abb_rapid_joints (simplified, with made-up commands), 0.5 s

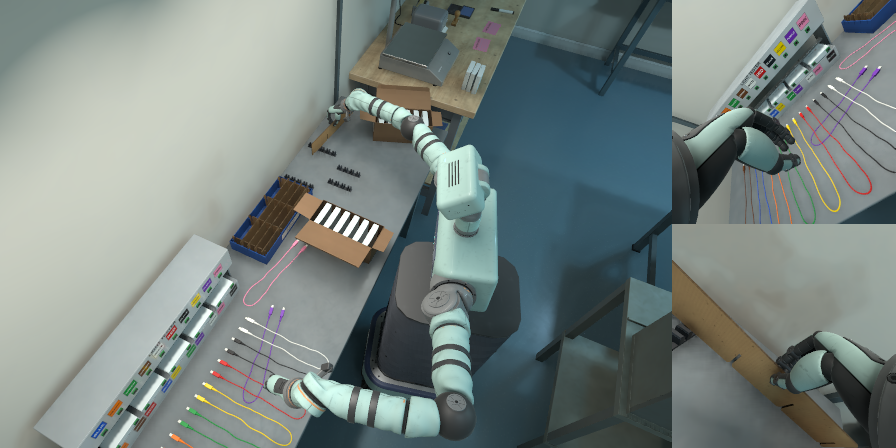R joints 54 75 -49 35 112 -49 0, 559 -687 60, 5 -2 -100, 93 -35 6, 0, tips 13 33 104, 20 45 105, 6 45 106. L joints 65 117 -63 102 132 -54 5, 446 500 223, 0 0 -100, -98 17 0, 13, tips 13 -27 105, 20 -53 105, 6 -53 106. Torso joints 238. Base. Camera 290 754 1348, 9 -57 -81, -98 -20 3
T_ROB_R: MoveAbsJ [54.1,74.5,-49.0,34.7,112.1,-49.3,-0.2], v10, fine, tool0;
T_ROB_R: g_MoveTo 0.0;
T_ROB_R: Set_thumb [12.9,33.2,104.5];
T_ROB_R: Set_index [19.7,44.6,105.4];
T_ROB_R: Set_middle [5.8,44.6,105.7];
T_ROB_L: MoveAbsJ [64.8,117.3,-62.7,101.6,131.8,-54.1,4.6], v10, fine, tool0;
T_ROB_L: g_MoveTo 13.3;
T_ROB_L: Set_thumb [12.6,-26.6,104.8];
T_ROB_L: Set_index [20.3,-52.5,104.9];
T_ROB_L: Set_middle [5.7,-52.6,105.7];
Set_torso [238.1];
Set_base [0.0,0.0,0.0];

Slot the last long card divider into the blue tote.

T_ROB_R: MoveAbsJ [57.0,81.5,-52.7,51.3,104.5,-51.9,18.4], v150, fine, tool0;
T_ROB_R: Set_thumb [13.8,42.1,101.7];
T_ROB_R: Set_index [18.8,40.7,103.9];
T_ROB_R: Set_middle [5.2,39.5,103.5];
T_ROB_L: MoveAbsJ [64.8,117.3,-62.8,101.6,131.8,-54.1,4.6], v10, fine, tool0;
T_ROB_L: g_MoveTo 13.6;
T_ROB_L: Set_thumb [12.6,-26.2,105.1];
T_ROB_L: Set_middle [5.7,-52.7,105.7];
Set_base [0.0,-0.1,0.0];
